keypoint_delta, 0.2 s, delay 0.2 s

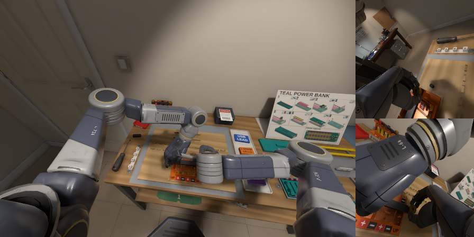R 106 515 250, 0 100 0, 33 0 94, 18, tips 15 30 124, 24 63 125, 6 62 125, -10 42 57, -21 41 52. L -21 516 266, 0 100 0, 71 0 70, 17, tips 16 -30 124, 24 -62 125, 6 -62 125, -10 -42 57, -22 -41 52. Base. Camera 1462, 0 69 72, 100 0 0

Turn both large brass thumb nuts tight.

R500500500506500515496500486t502505498i500496499m500498499r499501499l500500500 L499501499491499490511499510t498495499i499501499m500502499r500500500l500500500 B500500500
